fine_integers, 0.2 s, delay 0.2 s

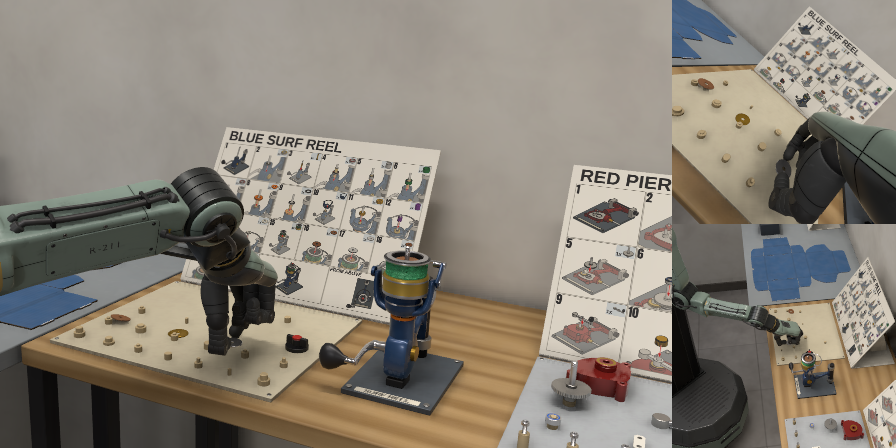R 499 267 23, 3 4 -100, 51 86 5, 11, tips 22 34 129, 24 77 131, 8 52 83, -13 50 73. Base. Camera 360 -660 440, 28 93 -25, 96 -28 5
49878,26674,2346,8285,30151,701,1129,2209,3420,12884,2371,7690,13099,794,5227,8330,-1339,4960,7338,0,0,0

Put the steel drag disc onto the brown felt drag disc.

52073,25451,6105,8595,30087,668,782,2209,3665,12776,2413,7351,12965,792,5227,8318,-1337,4962,7327,11,-1,-3
